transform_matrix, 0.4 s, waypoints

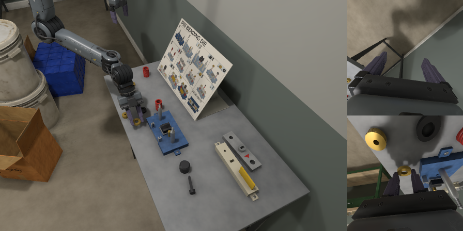R 319 -482 42, 22 -44 -87, 90 44 0, 33. L 151 220 153, 0 0 -100, 48 88 0, 94. Base. Camera 496 -1112 818, -2 65 -76, 100 2 -1
right matrix: -0.384 0.896 0.223 0.319 0.778 0.444 -0.444 -0.482 -0.496 0.003 -0.868 0.042; gripper: 0.033
left matrix: -0.879 0.477 -0.001 0.151 0.477 0.879 0.001 0.220 0.002 0.000 -1.000 0.153; gripper: 0.094
base: 0.000 0.000 0.000

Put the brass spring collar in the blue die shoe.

right matrix: -0.476 0.835 0.276 0.342 0.726 0.550 -0.413 -0.478 -0.496 0.004 -0.868 0.127; gripper: 0.026
left matrix: -0.879 0.477 -0.001 0.150 0.477 0.879 0.001 0.220 0.002 0.000 -1.000 0.153
